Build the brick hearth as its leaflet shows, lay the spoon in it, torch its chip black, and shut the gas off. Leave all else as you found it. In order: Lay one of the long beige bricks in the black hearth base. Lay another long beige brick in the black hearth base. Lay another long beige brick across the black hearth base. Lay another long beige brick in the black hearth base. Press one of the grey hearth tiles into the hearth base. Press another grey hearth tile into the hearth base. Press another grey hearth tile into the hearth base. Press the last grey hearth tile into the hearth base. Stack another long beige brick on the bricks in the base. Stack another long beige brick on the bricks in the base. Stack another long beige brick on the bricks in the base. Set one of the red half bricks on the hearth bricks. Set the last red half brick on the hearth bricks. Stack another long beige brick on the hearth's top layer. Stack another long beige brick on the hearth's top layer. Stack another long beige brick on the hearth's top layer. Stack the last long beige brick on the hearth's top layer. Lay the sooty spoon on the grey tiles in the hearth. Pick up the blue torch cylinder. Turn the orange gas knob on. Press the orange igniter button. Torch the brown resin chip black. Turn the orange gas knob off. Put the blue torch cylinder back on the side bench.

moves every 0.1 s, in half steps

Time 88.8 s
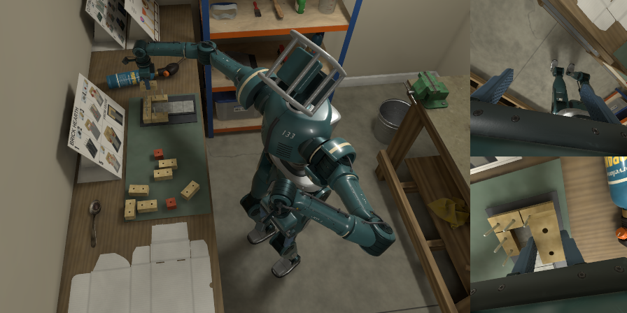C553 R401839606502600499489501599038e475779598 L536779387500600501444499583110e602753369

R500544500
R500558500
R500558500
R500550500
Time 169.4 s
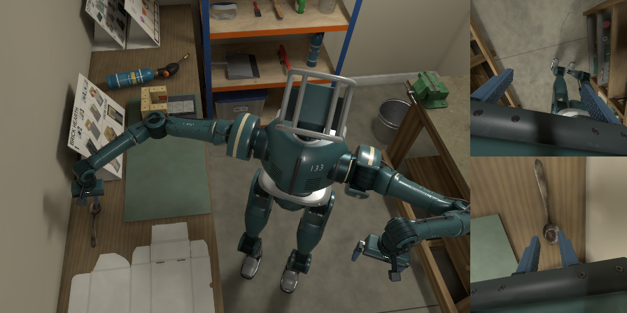C553 R365842441487599497403486479029e432777491 L607779359499600500406499533110e671753385

R485500464502488504500
R493500485
hold
R500500502500500500500
hold
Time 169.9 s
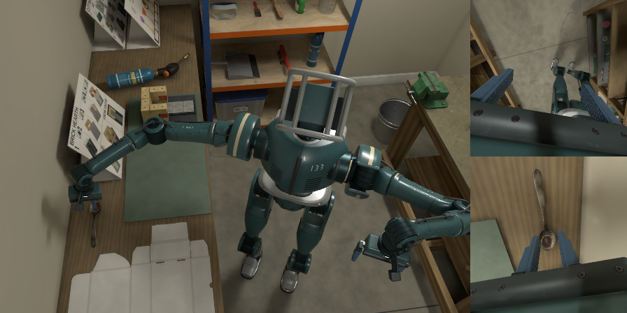C553 R364842438486599497404485476029e431779486 L607779359499600500406499533110e671753385

hold
R498518500500504500500
R496540498500508500500
R492572495500514500500
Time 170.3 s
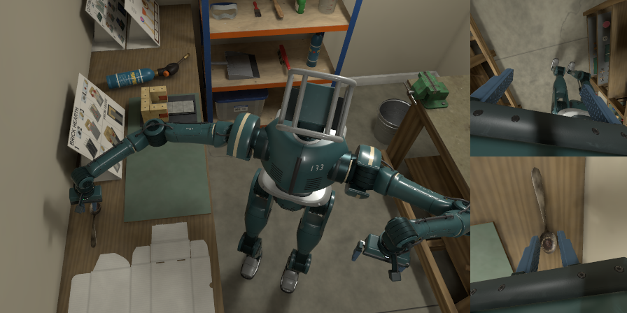C553 R363847438486599497403485479029e431781485 L607779359499600500406499533110e671753385

R490592497500516500500
R494596497500512500500
R498584500
R498562500
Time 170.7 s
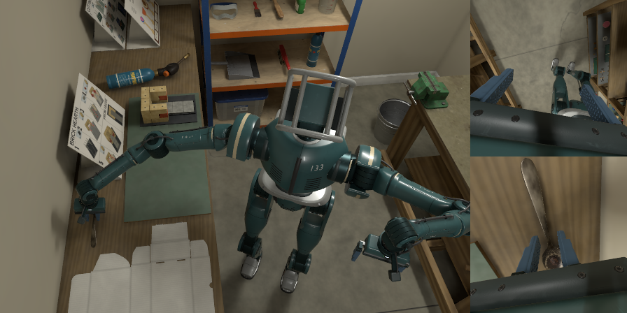C553 R363866438486599498402486486029e432789477 L607779359499600500406499533110e671753385

R498538500
R500518500
hold
hold
R500498500500500500471
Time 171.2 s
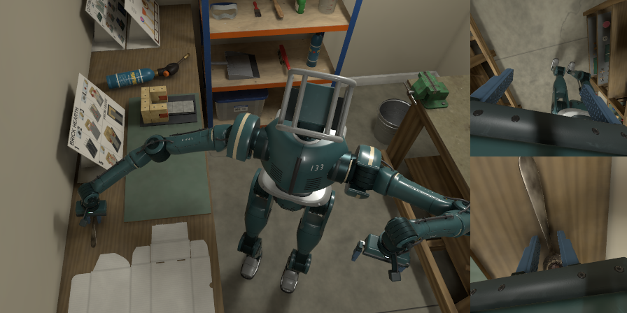C553 R363870438485599498402485486029e433792475 L607779359499600500406499533110e671753385

hold
hold
hold
hold
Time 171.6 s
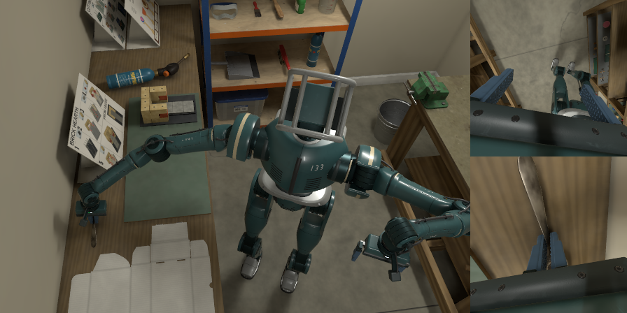C553 R363870438485599498402485486008e433792475 L607779359499600500406499533110e671753385

hold
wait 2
R500488500
R500470500
R500438500
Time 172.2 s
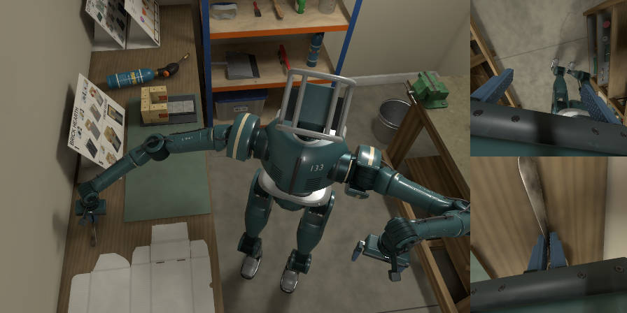C553 R362867438485599498402485486007e432790476 L607779359499600500406499533110e671753385

R502414500
R504400500
R508400499500496500500
R521412494500488500500
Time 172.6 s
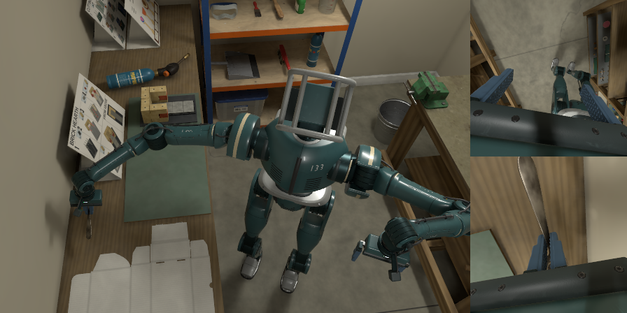C553 R363850437485599498402485486007e431782483 L607779359499600500406499533110e671753385

R537430487500478500500
R558452479500468498500
R577472473500456498500
R596488465500444498500
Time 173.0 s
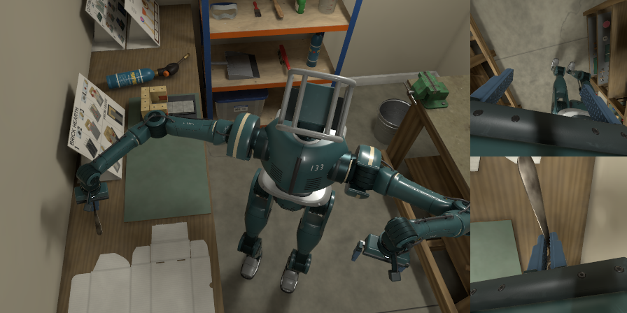C553 R374836433486599495408485464007e432775493 L607779359499600500406499533110e671753385

R610496460500436500500
R618500459500432500500
R622502459500432498500
R623502457500432498500
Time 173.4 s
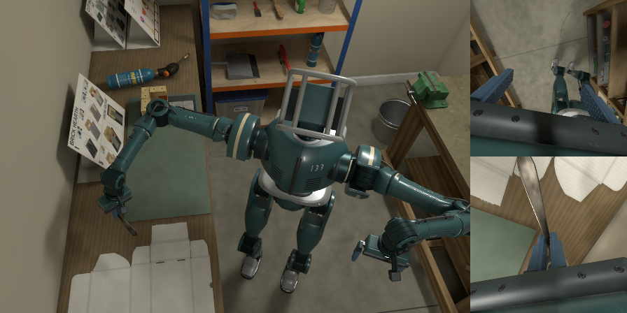C553 R398835425490599489435485426007e435769500 L607779359499600500406499533110e671753385

R621502457500430498500
R620502459500430498500
R620502459500432498500
R620502459500432500500
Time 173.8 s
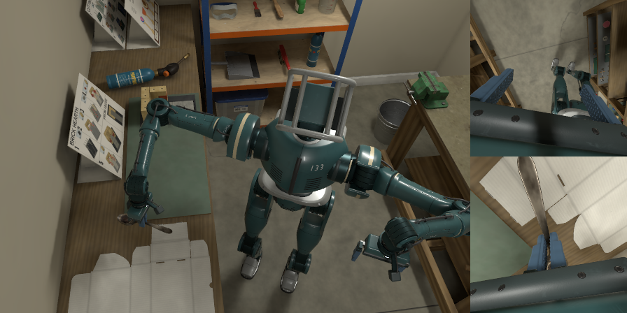C553 R420835418496599486473485405007e434770500 L607779359499600500406499533110e671753385

R620500459500432500500
R620500459500432500500
R618500461500432498500e487536447
R608500464500438498500e490536439
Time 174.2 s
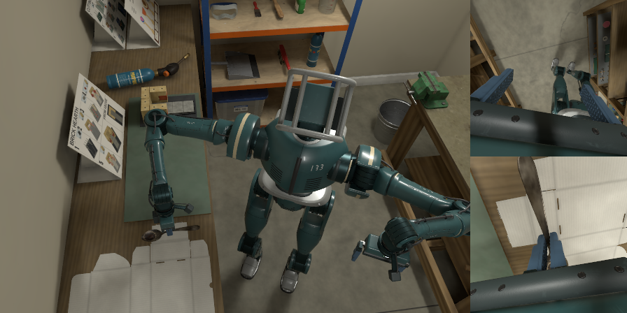C553 R449835409504599486528485405007e432777491 L607779359499600500406499533110e671753385

R593498469500446500500e491528441
R568500478500460500500e497526451
R542500486500476500500e499518468
R520502496500490498500e499506488
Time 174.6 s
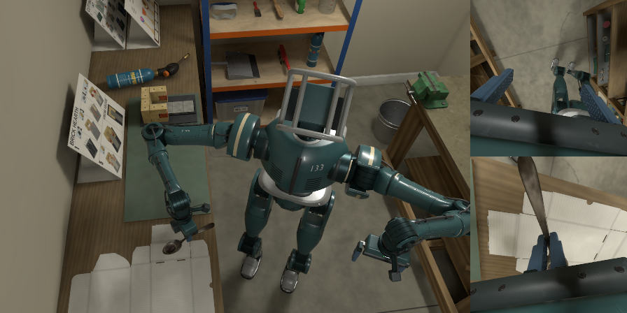C553 R464835404508599488555485418007e431782481 L607779359499600500406499533110e671753385

R506500499500496500500
hold
hold
B499499500
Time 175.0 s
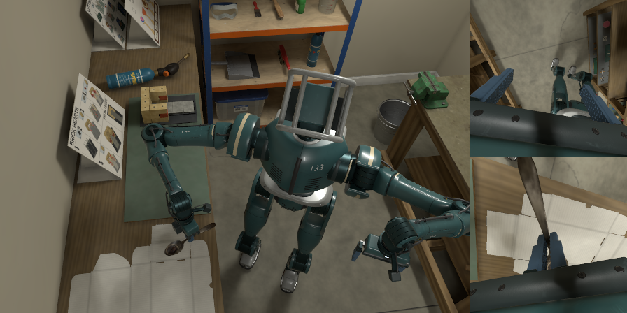C553 R465835403508599488557485419007e431782480 L607779359499600500406499533110e671753385

B493497500
B482491500
B470485499
B459479499
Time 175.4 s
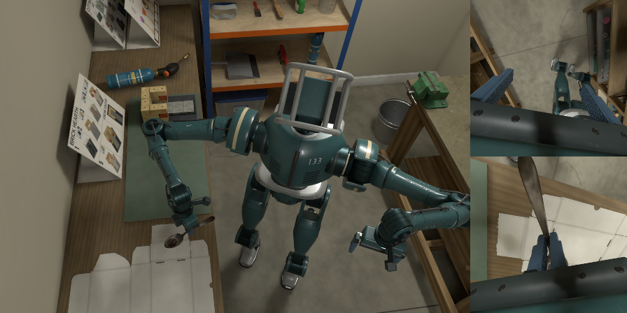C553 R464835413508599488557485419007e430782488 L606779369499600501406499533110e670753392

B450474500
B445472500
B443471500
B445472499
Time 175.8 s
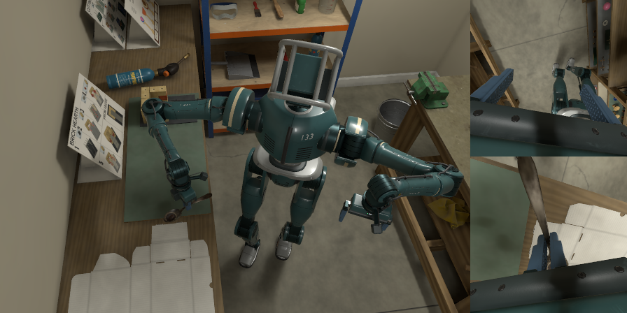C553 R460835439508599488556485419007e427782513 L603779395499600500406499533110e666753417

B451475500
B459479500
B469484500
B481490500
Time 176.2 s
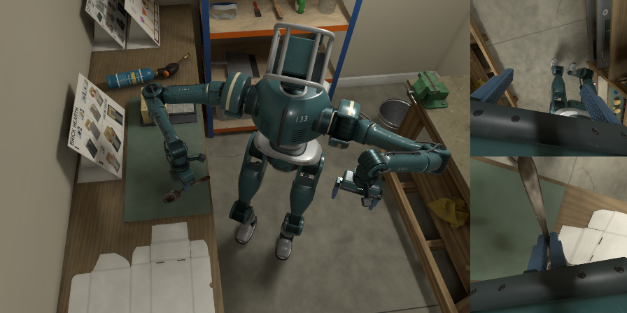C553 R458835458508599487556485419007e424782533 L600778413499600500406499533110e664753437

B493496499
B496497495
B492493489
B484486482
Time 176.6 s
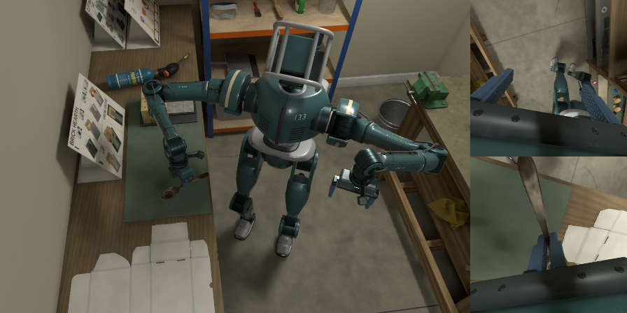C553 R455835463508599488555486418007e423782539 L597779415499600501406499535110e661753439

B476481476
B470476470
B465473464
B462470459
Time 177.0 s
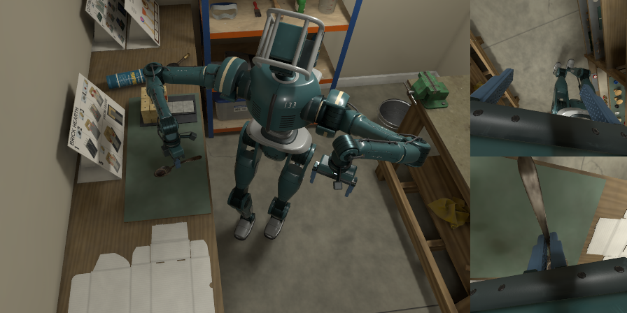C553 R445835489507599487547485413007e421782565 L582779428499600501410499544110e649753445

B458467456
B456465454
B454465453
B454465452
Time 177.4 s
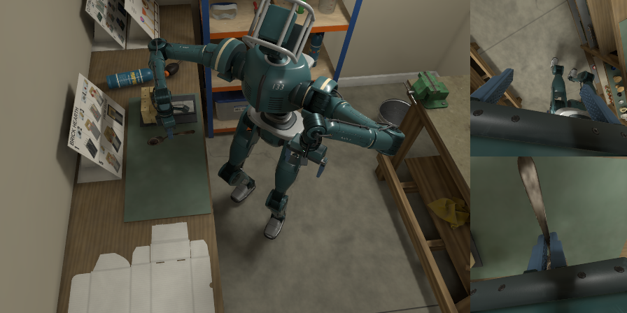C553 R435835528505599486534485407007e421782605 L562779449500600501417499555110e632753456

B455465452
B456466453
B459468456
B462470460
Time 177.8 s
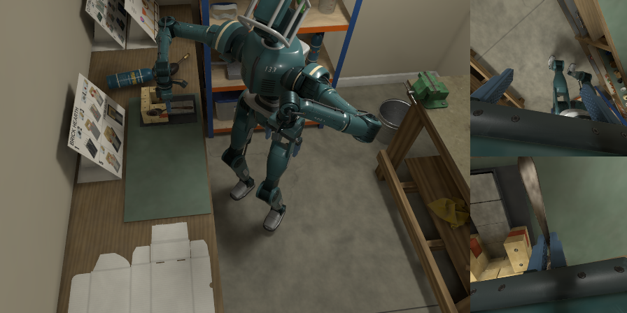C553 R430835566503599485522485404007e427782646 L545778472500600501425499566110e615753469

B467473465
B472477470
B478482476
B483487482
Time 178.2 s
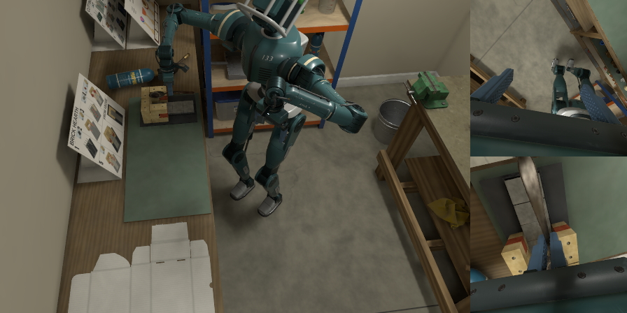C553 R430835591502599485513485402007e434782673 L537778487500600501431499572110e605753479

B490492489
hold
hold
hold
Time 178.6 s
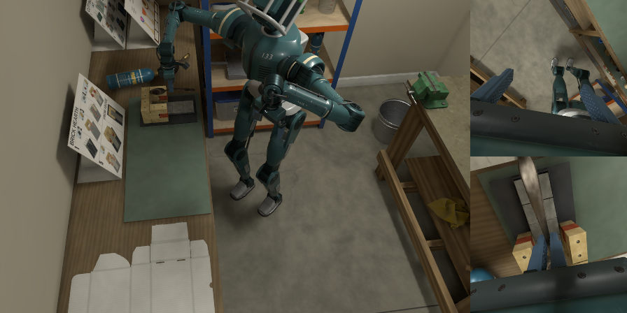C553 R430835594502599485512485402007e436782678 L535779488500600501432499573110e603753482

hold
hold
hold
hold
R502510498
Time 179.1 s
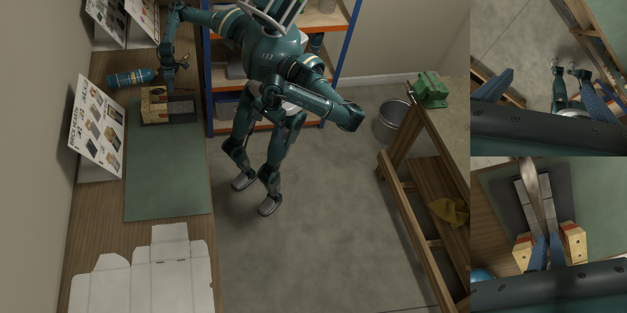C553 R430835594502599485512485402007e436782678 L536779489500600501432499573110e603753481

R504524498
R504546498
R502564498
R502576498498500500500
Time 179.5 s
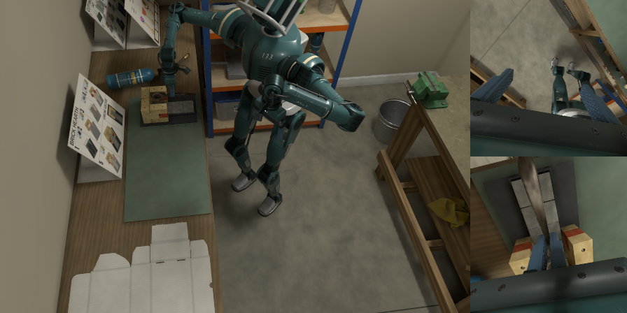C553 R431844594502599485512485402007e436784677 L536779489500600501432499573110e603753482

R500576498
R500566500
R500552502
R500534500500500500500
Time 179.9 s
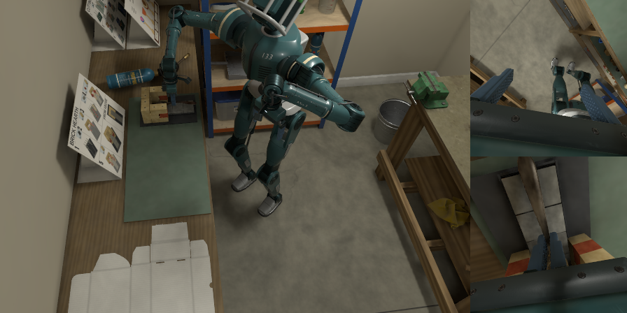C553 R431858594502599485512484402007e436789676 L536779489500600501432499573110e603753482

R500520500
R500512500
R500508500
R500504500
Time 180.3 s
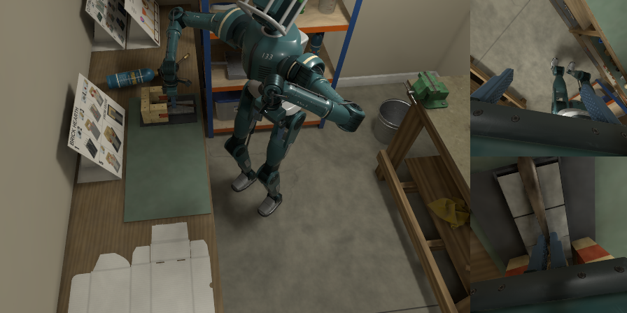C553 R431861594502599485512485402007e436790676 L536779489500600501432499573110e603753481

hold
hold
R500502500500500500523
hold
hold
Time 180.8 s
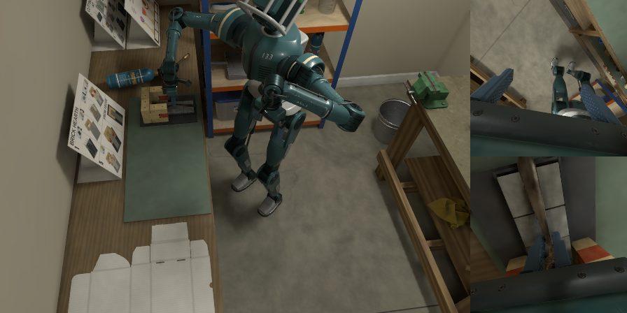C553 R431862594502599485512485402019e436790676 L536779489500600501432499573110e603753482

hold
hold
hold
R500490500
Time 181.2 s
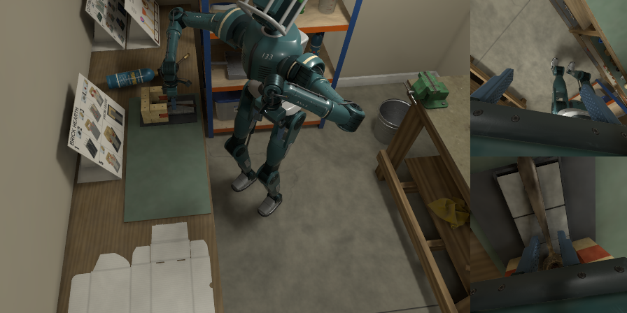C553 R431862594502599485512485402030e436790676 L536779489500600501432499573110e603753482

R500474500
R500446500
R500414500
R495404506500500500504
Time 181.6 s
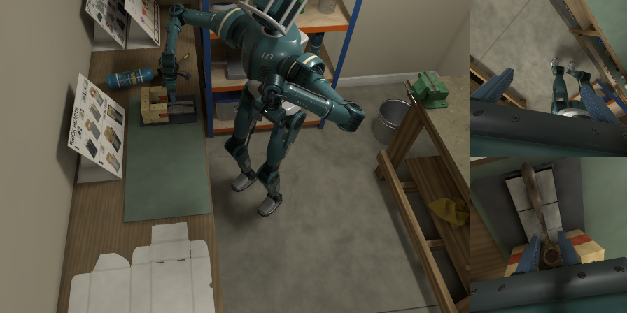C553 R431848594502599484512484402031e436786677 L536779489500600501432499573110e603753481

R489418515502498502500
R475444534504496504511
R454470558503494506500
R436490578503494508518
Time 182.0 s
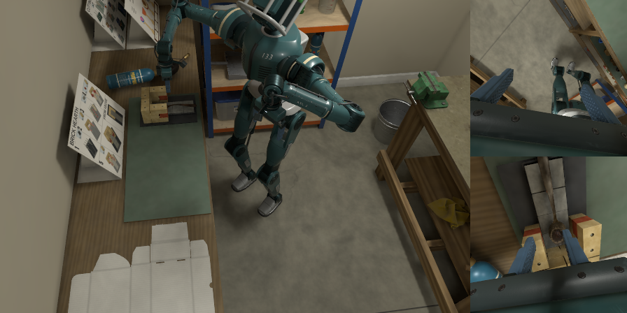C553 R425838600499599486515486402045e439780683 L536779489500600501432499573110e603753481

R425502591505492511500
R421504597507490513522
R418506599507490513500
R418506599505490514521
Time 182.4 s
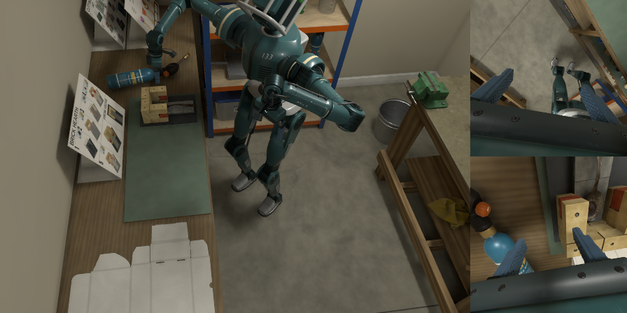C553 R407839623491599490523492403080e447771693 L536779489500600501432499573110e603753482

R418506599505490514500
R421504597507492515520
R423504593507492513500e517492514
R434504580505492511511
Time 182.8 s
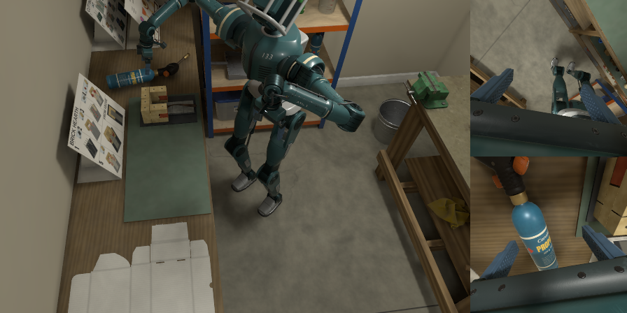C553 R390840643482598492530498405109e453766697 L536779489500600501432499573110e603753482

R452502558503494508500
R473502534
hold
R498500500500500502500
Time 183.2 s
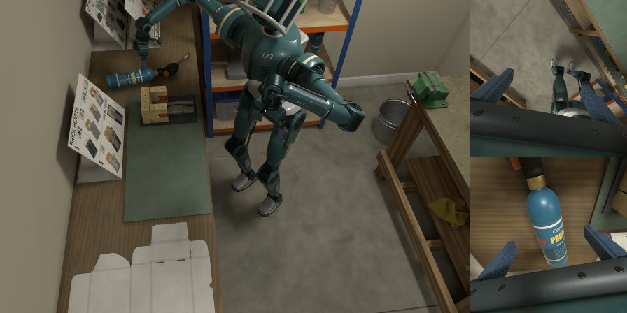C553 R385840649480598493532500405110e454766698 L536779489500600501432499573110e603753482

hold
hold
R500518502
R498540504500502502500
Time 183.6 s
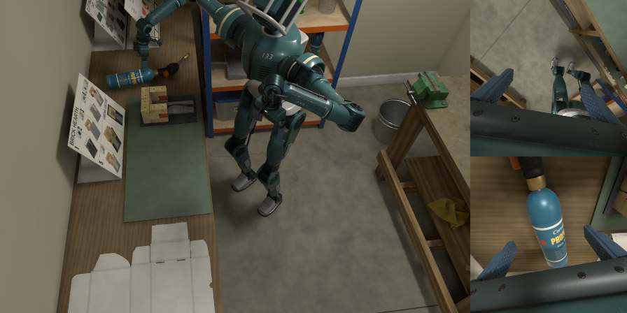C553 R385841649479598493532500405110e454766698 L536779489500600501432499573110e603753482

R490568501
R484586499498502502500
R480592496498502502500
R480582496
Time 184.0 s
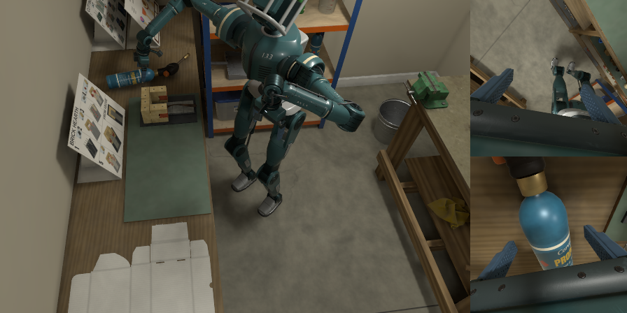C553 R382858649478597492531499405110e449771694 L535779489500600501432499573110e603753482

R486560495
R492536497
R496516500
hold
